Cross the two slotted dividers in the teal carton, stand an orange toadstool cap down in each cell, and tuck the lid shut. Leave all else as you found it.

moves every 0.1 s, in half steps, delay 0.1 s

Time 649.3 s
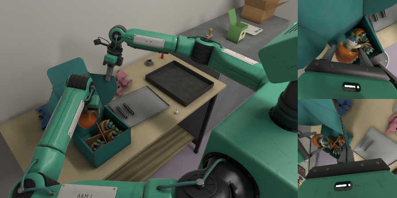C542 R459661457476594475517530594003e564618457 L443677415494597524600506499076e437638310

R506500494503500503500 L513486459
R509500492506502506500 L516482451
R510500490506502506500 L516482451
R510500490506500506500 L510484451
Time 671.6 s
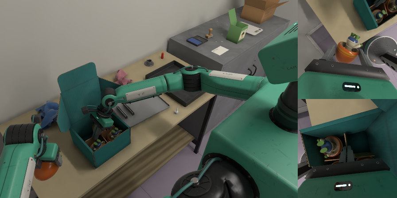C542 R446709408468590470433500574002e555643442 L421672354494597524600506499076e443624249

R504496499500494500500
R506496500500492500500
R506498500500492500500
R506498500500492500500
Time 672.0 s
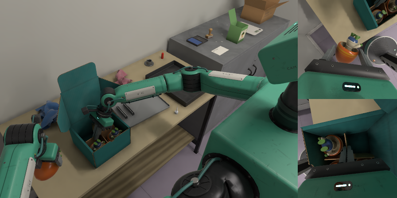C542 R447709408470590468429501570002e555643442 L421672354494597524600506499076e443624249

hold
R503498500501500501511
hold
R504498501500500500500
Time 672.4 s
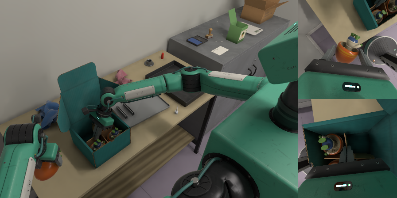C542 R447709408470590468427500569013e555643442 L421672354494597524600506499076e443624249

R503496500
hold
hold
hold
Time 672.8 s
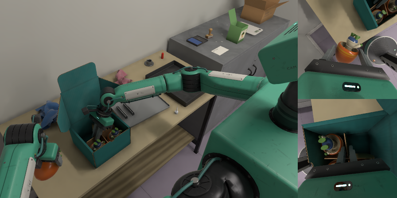C542 R447709408470590468427500569013e554643441 L421672354494597524600506499076e443624249

R504484501
R504468501
R506460500
R507458496500500500507
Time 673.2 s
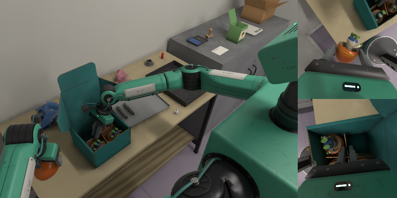C542 R447704408470590468427500569013e555641443 L421672354494597524600506499076e443624249

R506450492
R507448484499498501511
R516462470497492503500
R523480461494486506511
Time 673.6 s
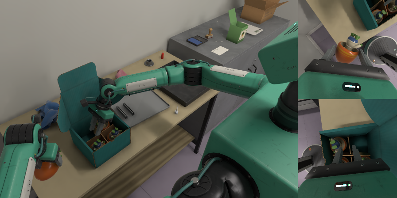C542 R449695404470589467426500567031e556636446 L421672354494597524600506499076e443624249

R524492453491482506500
R524498453493482504500
R517498472
R509498492499496501500
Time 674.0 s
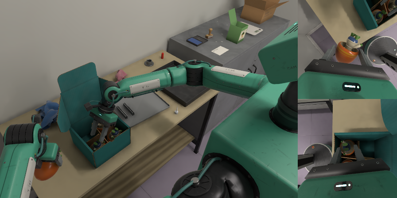C542 R453694396471587460419500558042e558639447 L421672354494597524600506499076e443624249

hold
R503500500
hold
hold
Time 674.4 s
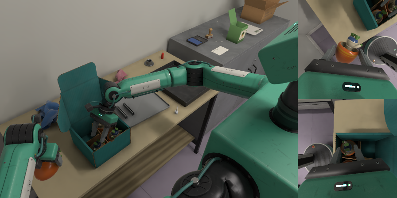C542 R453694396471587459418500558042e558639447 L421672354494597524600506499076e443624249

R501516496
R499534493
R497540492
R496534493
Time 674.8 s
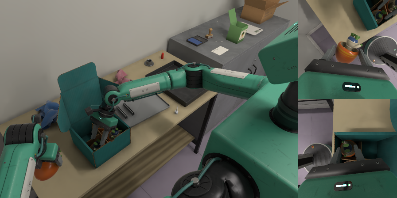C542 R452700394472587459418501558042e557642444 L421672354494597524600506499076e443624249

R499530493
R500522494
R501512499
hold
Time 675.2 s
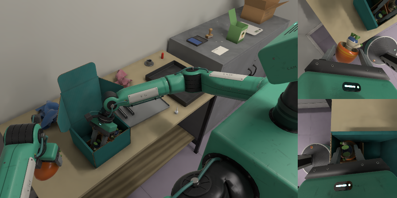C542 R451706393471587459418500558042e556645442 L421672354494597524600506499076e443624249

hold
R503498500500500500478
hold
hold
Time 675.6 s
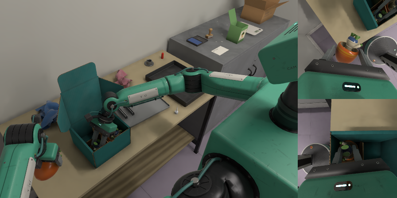C542 R451706394472587459418501558030e556645442 L421672354494597524600506499076e443624249

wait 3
R504494501
R504490504
R504490507
R506494509
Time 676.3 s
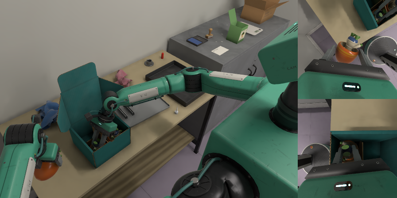C542 R451705394472587459418500558030e556644443 L421672354494597524600506499076e443624249

R507498510
R507498510
hold
hold
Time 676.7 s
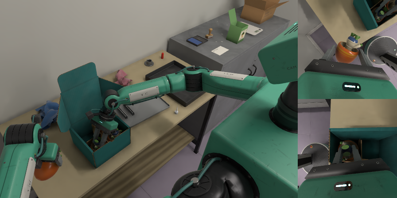C542 R452705396472587459418500558030e557644444 L421672354494597524600506499076e443624249

R499498496
R494500494
R497502494
R501504499
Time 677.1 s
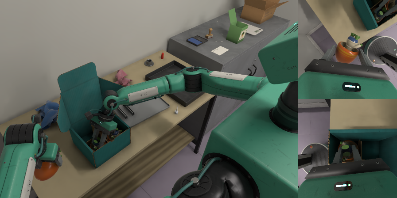C542 R451705395472587459418501558030e556645443 L421672354494597524600506499076e443624249

hold
R503500500500500500510
R503500500500500500509
hold
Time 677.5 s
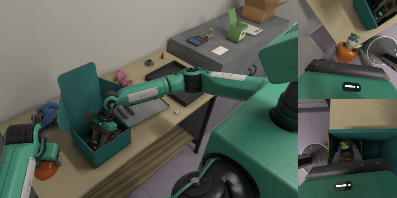C542 R451706395472587459418501558039e556645442 L421672354494597524600506499076e443624249

hold
hold
hold
hold
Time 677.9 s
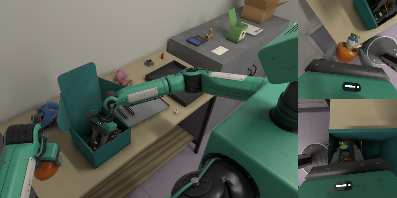C542 R451706395472587459418501558039e556645442 L421672354494597524600506499076e443624249

hold
hold
hold
hold
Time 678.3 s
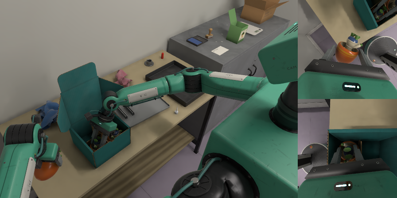C542 R451706395472587459418501558039e556645442 L421672354494597524600506499076e443624249

hold
hold
hold
R503496500500500500497
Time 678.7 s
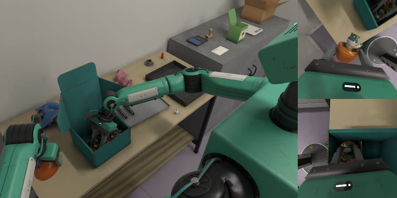C542 R451706395472587459418501558039e556645442 L421672354494597524600506499076e443624249

hold
R503498500500500500497
hold
R504498499500500503497
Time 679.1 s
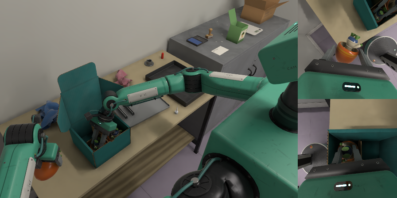C542 R451706395472587459418501558033e556645442 L421672354494597524600506499076e443624249

hold
R503498500500500500497
hold
hold
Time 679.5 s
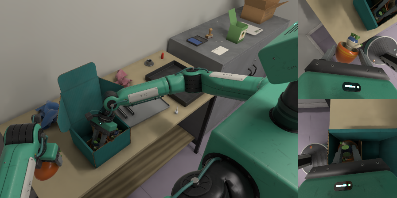C542 R451706395471587459418500558030e556645442 L421672354494597524600506499076e443624249

hold
R503498500500500500504
hold
hold
hold
